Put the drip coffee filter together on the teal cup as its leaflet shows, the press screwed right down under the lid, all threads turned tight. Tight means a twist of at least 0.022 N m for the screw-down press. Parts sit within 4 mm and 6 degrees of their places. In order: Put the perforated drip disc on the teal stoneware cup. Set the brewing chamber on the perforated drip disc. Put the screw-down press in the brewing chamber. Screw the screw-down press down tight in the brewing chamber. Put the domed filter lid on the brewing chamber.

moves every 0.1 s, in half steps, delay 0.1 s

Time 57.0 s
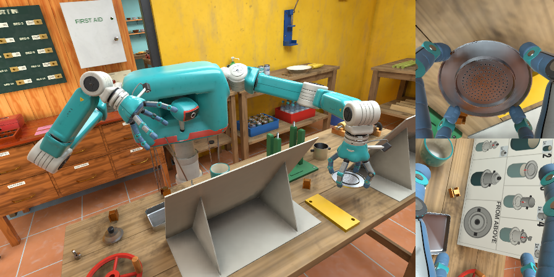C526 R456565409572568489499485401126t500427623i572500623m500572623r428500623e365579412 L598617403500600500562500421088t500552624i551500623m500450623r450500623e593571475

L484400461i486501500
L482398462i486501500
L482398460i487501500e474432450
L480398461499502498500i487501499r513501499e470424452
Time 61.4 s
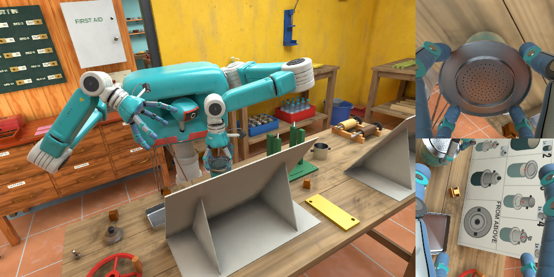C526 R456565409572568489499485401126t500427623i572500623m500572623r428500623e365580412 L497615434498600499561501421088t500552624i551500623m500450623r450500623e567546446

L498506501i486502500r512502500
L498508501i486502500r512502500
L500508500i486502500r512502500
L501506502i487502500r513502499
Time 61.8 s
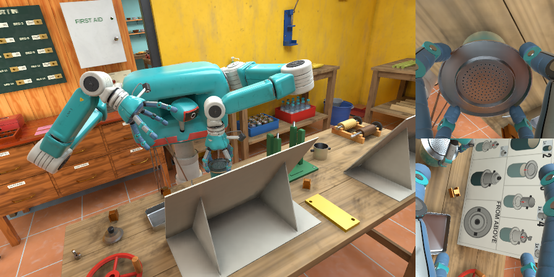C526 R456565409572568489499485401126t500427623i572500623m500572623r428500623e365580412 L497617433498600499562501421088t500553624i551500623m500450623r450500624e567547445

L499506503i487502500r513502499
L499506503i487502500r513502499
Li486502499r512502499
L500500500i486502499r512502499
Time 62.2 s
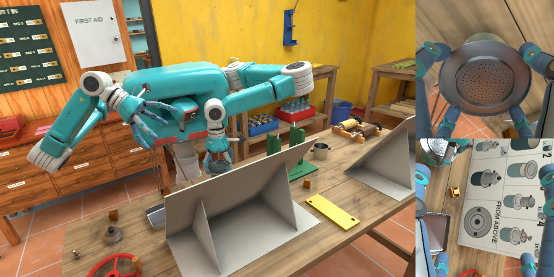C526 R456565409572568489499485401126t500427623i572500623m500572623r428500623e365580412 L497619434498600499562501421088t500553624i551500624m500450623r450500623e567548445

Li486502499r512502499
Li487502499r513502499
Li487502500r513502500
Lt500497500i490502500m500508500r510502500
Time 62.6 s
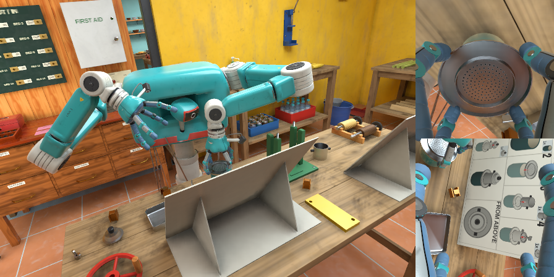C526 R456565409572568489499485401126t500427623i572500623m500572623r428500623e365580412 L497619433498600499562501421088t500552624i551500623m500450623r450500623e567548445

Lt500499500i497501500m500503500r503501500
Lt500501500i501500500m500499500r499500500
Lt500502500i502500500m500498500r498500500
Lt500504500i503500500m500497500r497500500
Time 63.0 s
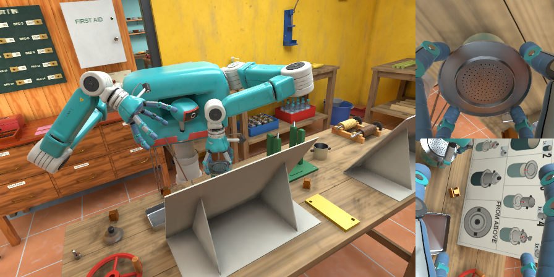C526 R456565409572568489499485401126t500427623i572500623m500572623r428500623e365580412 L497619433498600499562501421091t500554624i553500623m500449623r448500623e567548445

Lt500504500i504500500m500496500r496500500
Li503500500m500496500r496500500
Lm500497500
Lm500498500r498500500
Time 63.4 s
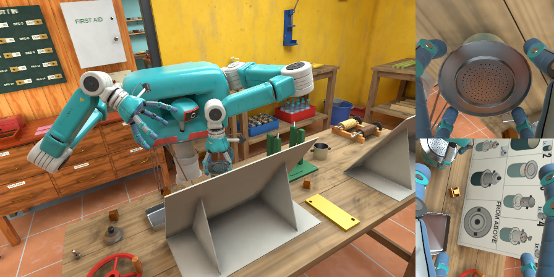C526 R456565409572568489499485401126t500427623i572500623m500572623r428500623e365580412 L497619433498600499562501421099t500557624i556500623m500445623r445500623e567548445

Lt500499499
L499496503t500503499i504500500m500495500r496500500
L499490503t500504500i505500500m500495500r495500500
L501480502t500504500
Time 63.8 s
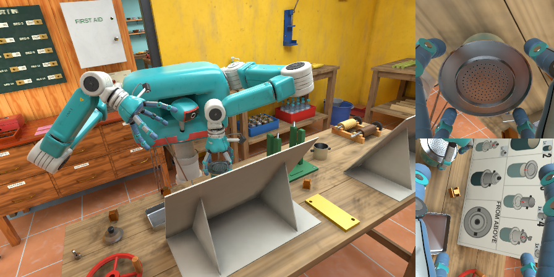C526 R456565409572568489499485401126t500427623i572500623m500572623r428500623e365580412 L497619434498600499562501421105t500560623i559500623m500441624r441500624e567548445

L501470502
L501462502
L501464502
L501472502
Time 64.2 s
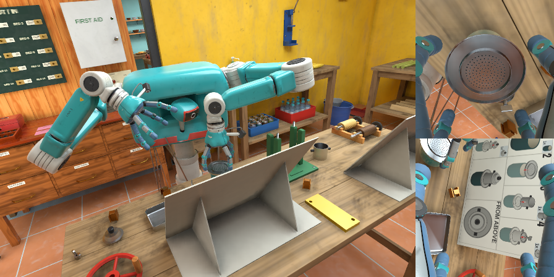C526 R456565409572568489499485401126t500427623i572500623m500572623r428500623e365580412 L497612433498600499562501421108t500561623i561500623m500440624r439500624e568544446

L499484503
hold
hold
hold
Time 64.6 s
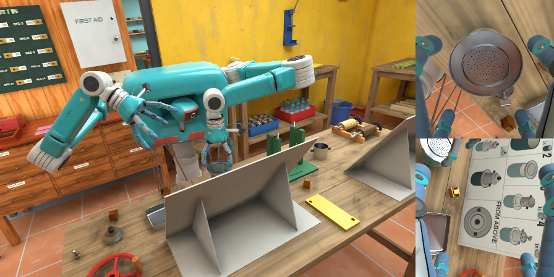C526 R456565409572568489499485401126t500427623i572500623m500572623r428500623e365580412 L497610434498600499562501421108t500561623i561500623m500440624r439500624e568543446

B497500504
B490500517
L500496504 B480499536
R501496508 B470500552
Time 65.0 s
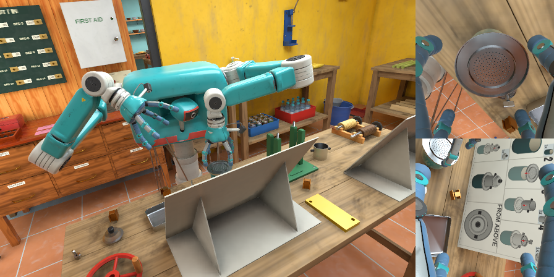C526 R459565412573568493503486401126t500427623i572500623m500572623r428500623e368580412 L499610439498600500565501424108t500561623i561500623m500440624r439500624e569543456

L500496506 B464501560
B463502569
R502498499 L502498499 B465503572
B471504567
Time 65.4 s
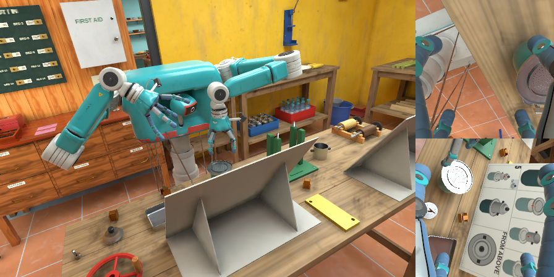C526 R466565429573568502516485402126t500427623i572500623m500572623r428500623e376580415 L502610461498600499575501433108t500561623i561500623m500440624r439500624e569543485

L500498500 B480505557
R499498498 B490507541
hold
L499498496
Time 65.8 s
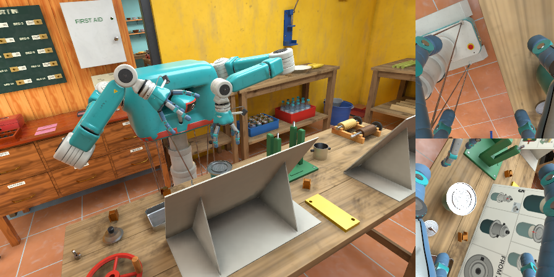C526 R473565435573568509526485404126t500427623i572500623m500572623r428500623e385580413 L506610471498600499581501441108t500561623i561500623m500440624r439500624e570543502

R494498500
hold
hold
hold
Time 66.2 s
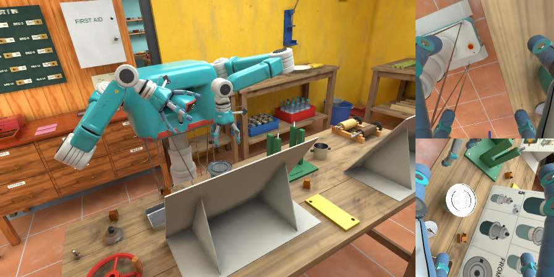C526 R473565435573568510526485405126t500427623i572500623m500572623r428500623e385580413 L506610471498600499581501442108t500561623i561500623m500440624r439500624e570543503

R485498484499506507500 L522488513497510499500t500494500i497500500m500503500r503500500 B500500500
R469496467495514515500 L545476527492520497500t500487500i489500500m500511500r511500500
R458496450494520522500 L568464535490528496500i489500500
R451498438493524526500 L581458536490534496500t500501500i499500500m500501500r501500500
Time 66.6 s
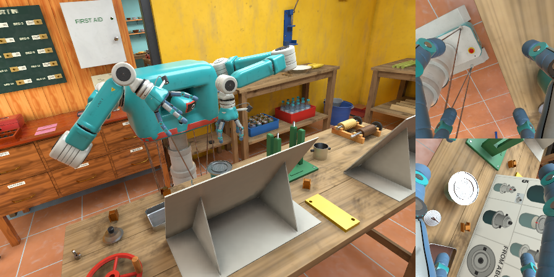C526 R467565429566575502519485403126t500427623i572500623m500572623r428500623e381575412 L514606475500600494573496432090t500551623i553500623m500447624r447500624e576540513

R447498433492526527500 L589454533489536494500t500499500i494500500m500505500r506500500
R445498434489528526500e454442497 L590454531490536491500t500503500i497500500m500503500r503500500
R443498434488530524500e444436501 L590454526490536491500t500498500
R443498434487530522500e448434506 L593454521490536491500t500497500
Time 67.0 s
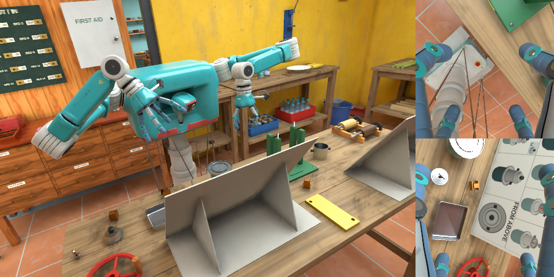C526 R455566413550585484502481402126t500427623i572500623m500572623r428500623e372563411 L534597481502599486552487416088t500552624i550500623m500451624r451500624e585535537

R445498434485530521500e458444508 L595458516489538489500t500495500i493500500m500506500r506500500
R447498433485528521500e465450510 L598462512489538489500t500498500i499500500m500501500r501500500
R451498438486526519500e470456510 L598466508491536489500t500498500i495500500m500505500r505500500
R458498448486524514500e473470509 L600472503491536489500t500500499i502500500m500498500r498500500
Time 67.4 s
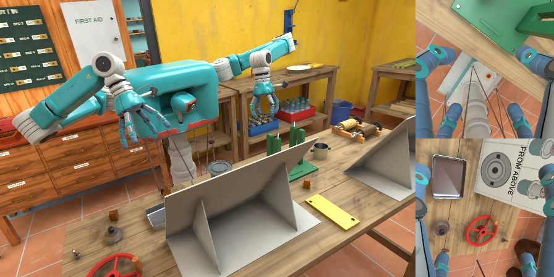C526 R443566399531589467486470406126t500427623i572500623m500572623r428500623e363552413 L555589484505597477527477406081t500549624i546500624m500454624r453500624e586532559

R467500461489518509500 L602482498490536487500
R479500474492512507500 L603494493490536485500t500501500
R488498487495506504500 L600508486490536485500
L596524481490536485500
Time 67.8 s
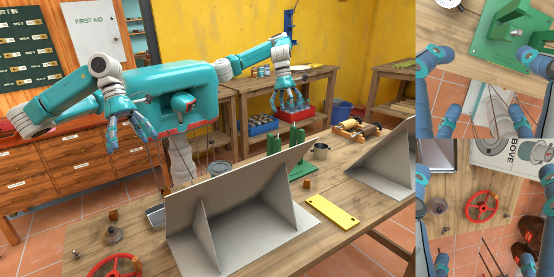C526 R438566392523588459478463410126t500427623i572500623m500572623r428500623e361550414 L577587482507595469499469405083t500549623i548500624m500452624r452500624e584533569

L590542477491536484500
L582556473491534482500
L570568472491534482500
L560576472491534482500e510524477
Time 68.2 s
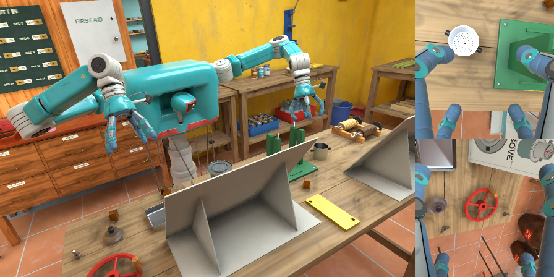C526 R438566392523588459478463410126t500427623i572500623m500572623r428500623e361550414 L595599476510591461471465411084t500549623i548500624m500452624r452500624e586537568

L546574475491530482500
L534566478491524484500
L522552485495518487500
L514534488496514491500
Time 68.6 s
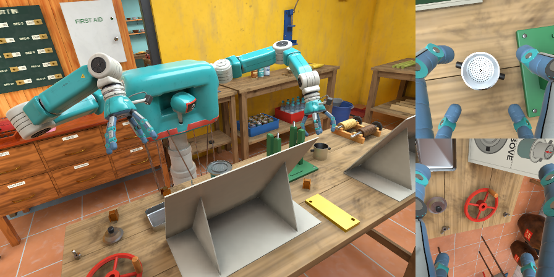C526 R438566392523588459478463410126t500427623i572500623m500572623r428500623e361550414 L604614471512588454451465420084t500549623i548500624m500452624r452500624e588543563

L506516493
L500504500499502498500
hold
hold
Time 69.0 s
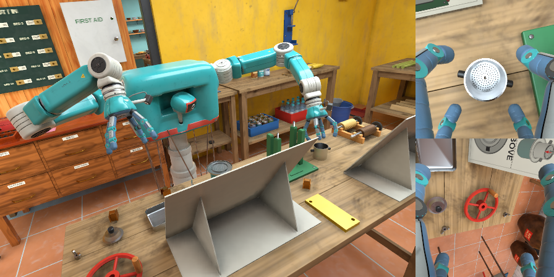C526 R438566392523588459478463410126t500427623i572500623m500572623r428500623e361550414 L605616470512587453447466422084t500549623i548500624m500452624r452500624e588544562

hold
hold
R498496501
R499494503
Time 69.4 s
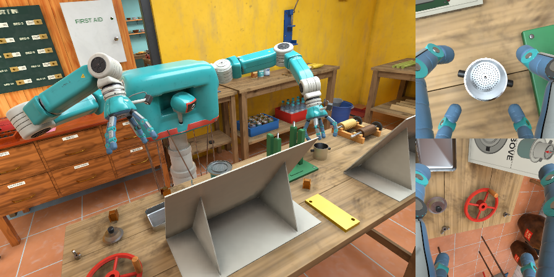C526 R438566392523588459478463410126t500427623i572500623m500572623r428500623e361550414 L605616470512587453447466422084t500549623i548500624m500452624r452500624e588544562

R501494502
hold
L501498502
hold
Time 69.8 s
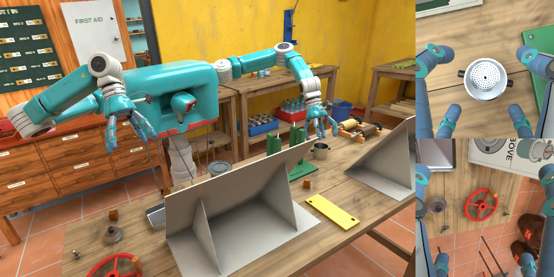C526 R438566392523588459478463410126t500427623i572500623m500572623r428500623e361550414 L605616470512587453447466422084t500549623i548500624m500452624r452500624e588544562

L499510503
L498534501
L497550499
L499552498498500501500
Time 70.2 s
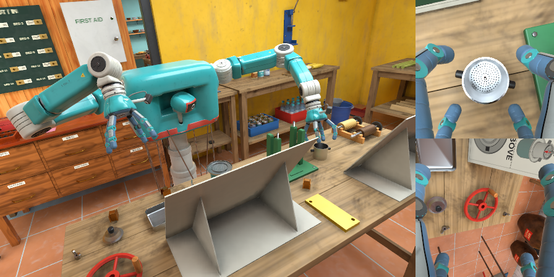C526 R438566392523588459478463410126t500427623i572500623m500572623r428500623e361550414 L604623470512588453447466422084t500549623i548500624m500452624r452500624e589547560

L499544496
L501534497
L499522498
L500508500
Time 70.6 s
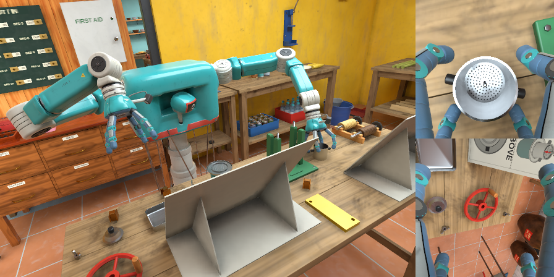C526 R438566392523588459478463410126t500427623i572500623m500572623r428500623e361550414 L604631469512587453447465423084t500549623i548500624m500452624r452500624e589551558

hold
hold
Lt500491500i492500500m500508500r508500500
Lt500488500i488500500m500511500r511500500
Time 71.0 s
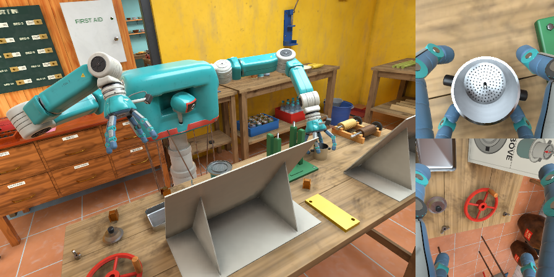C526 R438566392523588459478463410126t500427623i572500623m500572623r428500623e361550414 L605631469512587452447465423081t500547623i547500624m500453624r453500624e589551558

Lt500488500i489500500m500511500r511500500
Lt500489500i488500500m500512500r512500500
Lt500496499i495500499m500505499r505500499
Lt500493498i490500497m500510497r510500497
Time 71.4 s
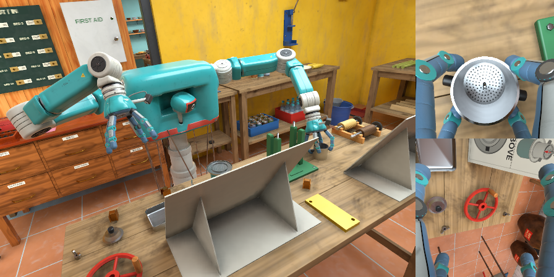C526 R438566392523588459478463410126t500427623i572500623m500572623r428500623e361550414 L605631469512587452447465423057t500535624i534500624m500464624r464500624e589551558

Lt500493498i490500497m500511497r511500497
Li491500498
L498492501
L498486501
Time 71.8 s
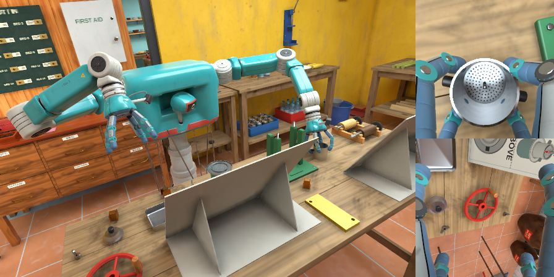C526 R438566392523588459478463410126t500427623i572500623m500572623r428500623e361550414 L604631469512587453447465423054t500533623i533500623m500465623r466500623e589551558

L500474500r509500498
L501462502
L499458503
L499460503
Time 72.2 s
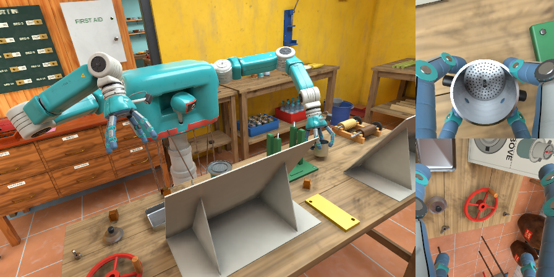C526 R438566392523588459478463410126t500427623i572500623m500572623r428500623e361550414 L605625469512587452447465423053t500533623i533500623m500466623r466500623e589548560

L498472501
L500484500
hold
hold
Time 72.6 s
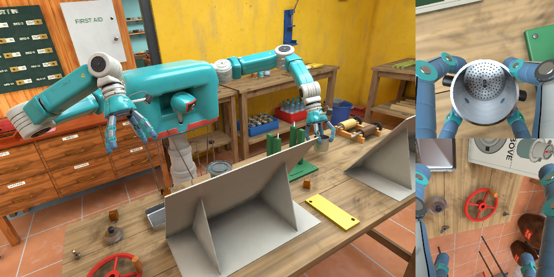C526 R438566392523588459478463410126t500427623i572500623m500572623r428500623e361550414 L605621469512587452447465423053t500533623i533500623m500466623r466500623e589547560

hold
L496472510502502499500
L491444521502504499500
L488416529502506499500
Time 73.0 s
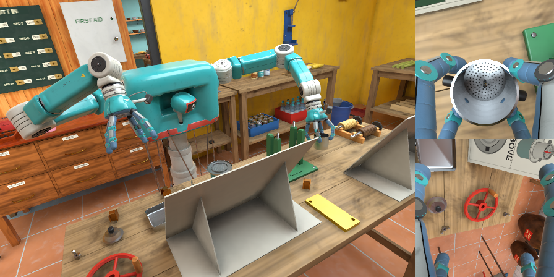C526 R438566392523588459478463410126t500427623i572500623m500572623r428500623e361550414 L604616471512587453446466423053t500533623i533500623m500466623r466500623e588544563

L484404535502506499500
L477398533502506499500
L466398529503508501500
L450406520504508500500
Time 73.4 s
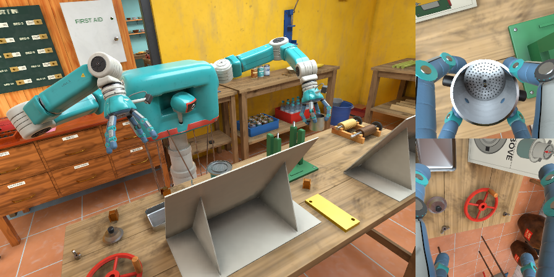C526 R438566392523588459478463410126t500427623i572500623m500572623r428500623e361550414 L599595477510588454442467425053t500533623i533500623m500466623r466500623e584536573

L434416514504508500500
L420432500502506499500
L410448491502506499500e498482486
L402462481504508500500
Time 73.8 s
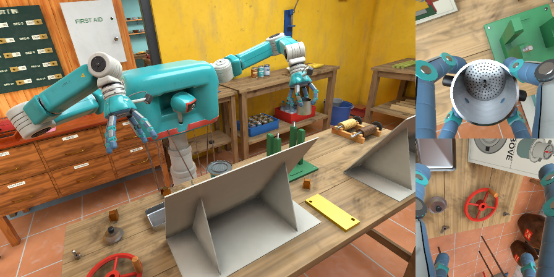C526 R438566392523588459478463410126t500427623i572500623m500572623r428500623e361550414 L583581478508589455439469427053t500533623i533500623m500466623r466500623e583532573

L398472476504508500500
L398482472502506499500
L397488470502506499500
L399494468503508501500
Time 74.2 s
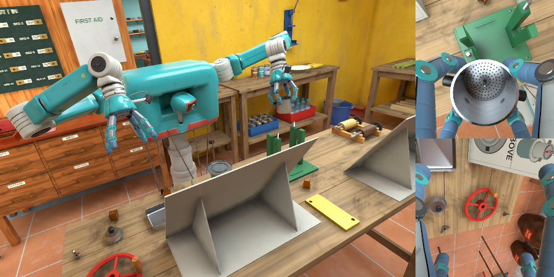C526 R438566392523588458478463410126t500427623i572500623m500572623r428500623e361550414 L561577472506590457435471430053t500533623i533500623m500466623r466500623e585531561

L398498466503508501500
L400502465500508500500e494492405
L399506463500508500500
L402512460503506501500
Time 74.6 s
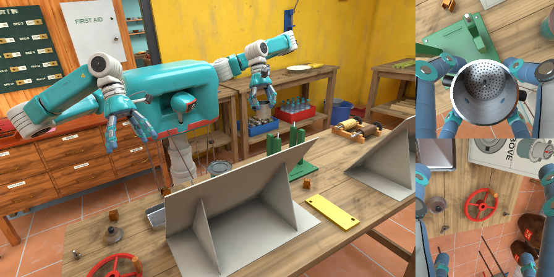C526 R438566392523588458478463410126t500427623i572500623m500572623r428500623e361550414 L539578464503591458431471434053t500533623i533500623m500466623r466500623e584530541

L405518456503506501500
L409524455501508502500
L410532454500508500500
L419542449502508499500e452516403
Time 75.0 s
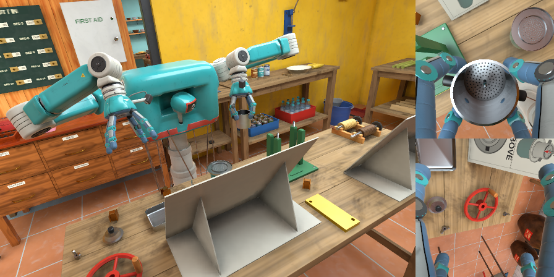C526 R438566392523588458478463410126t500427623i572500623m500572623r428500623e361550414 L519584454500591459428472437053t500533623i533500623m500466623r466500623e577532517

L424550446502508499500
L433558445501506502500
L439564445501506502500
L451560448501506502500
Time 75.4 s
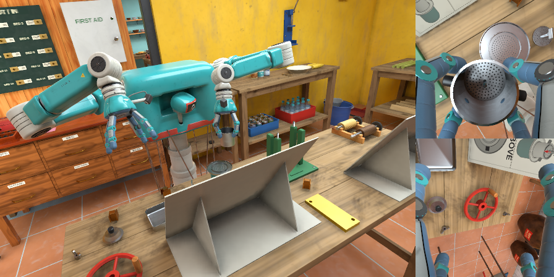C526 R438566392523588458478463410126t500427623i572500623m500572623r428500623e361550414 L504597441498592461425473440053t500533623i533500623m500466623r466500623e566539499

L459552456500506500500
L470540469500504500500
L478528479500504500500
L489512489
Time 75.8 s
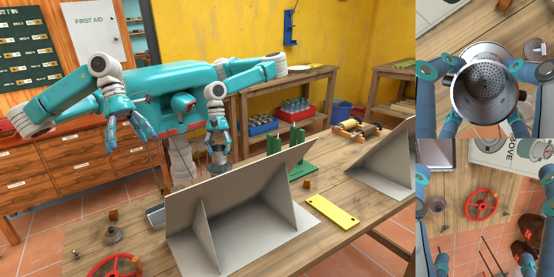C526 R438566392523588459478463410126t500427623i572500623m500572623r428500623e361550414 L497606434497592462423474443053t500533623i533500623m500466623r466500623e559546492

hold
hold
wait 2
L501498502
L501502502
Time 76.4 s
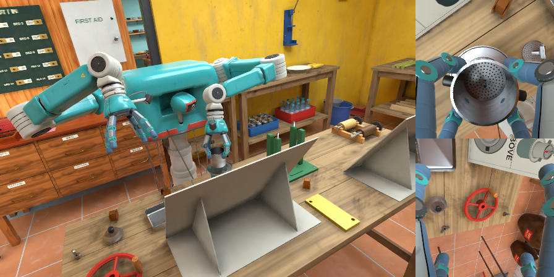C526 R438566392523588459478463410126t500427623i572500623m500572623r428500623e361550414 L497607433496592462422473443053t500533623i533500623m500466623r466500623e559546491

L501506504
L503506503
L503506501
L501506502
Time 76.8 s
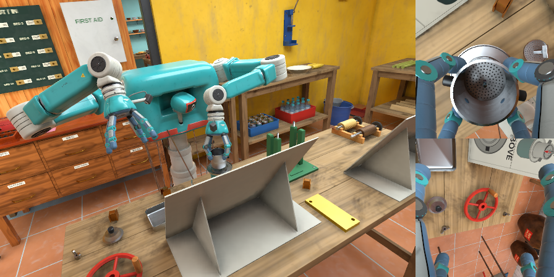C526 R438566392523588459478463410126t500427623i572500623m500572623r428500623e361550414 L498609433496592462422473443053t500533623i533500623m500466623r466500623e559547492

L499508503
L499506503
L498506501498500501500
L498504501
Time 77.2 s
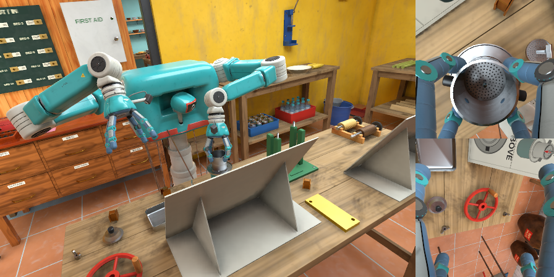C526 R438566392523588459478463410126t500427623i572500623m500572623r428500623e361550414 L498611433496592462422473443053t500533623i533500623m500466623r466500623e560548492

L499504503
L499504503
L499504503
L500496500
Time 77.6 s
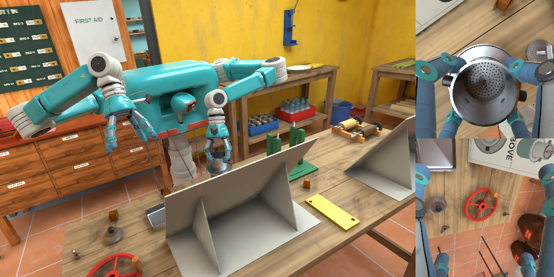C526 R438566392523588459478463410126t500427623i572500623m500572623r428500623e361550414 L498612433496592461422473443053t500533623i533500623m500466623r466500623e560549492

hold
hold
L499496503
hold
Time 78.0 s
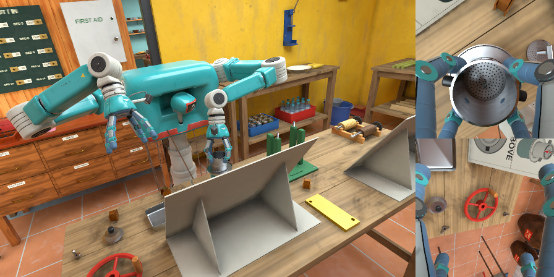C526 R438566392523588459478463410126t500427623i572500623m500572623r428500623e361550414 L498612433496592461422473443053t500533623i533500623m500466623r466500623e560549492

hold
Lt500497499i496501499m500504499r504501499
Lt500501500i500500501m500501500r501500500
Lt500502500i502500500m500499500r499500500
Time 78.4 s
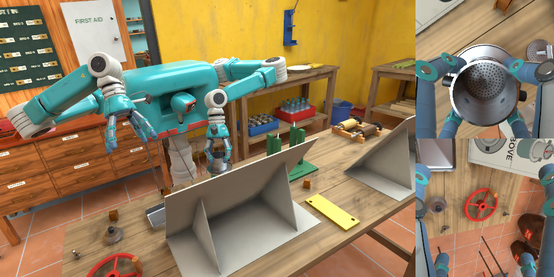C526 R438566392523588459478463410126t500427623i572500623m500572623r428500623e361550414 L498612433496592461422473443054t500533623i533500623m500466623r466500623e560549492

Lt500503500i503500500m500497500r497500500
Lt500504500i504500499m500496500r496500500
Lt500505500i505500500m500495500r495500500
hold
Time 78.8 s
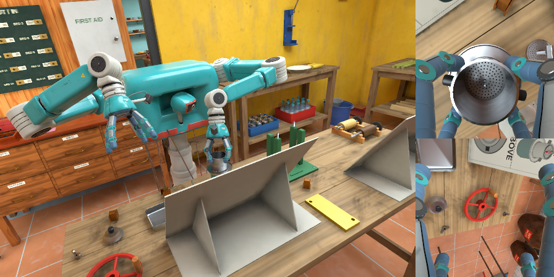C526 R438566392523588459478463410126t500427623i572500623m500572623r428500623e361550414 L498611433496592461422473443061t500537623i537500623m500463623r463500623e560549492

hold
hold
Li501500500
L499492503t500505500i505500500m500495500r495500500
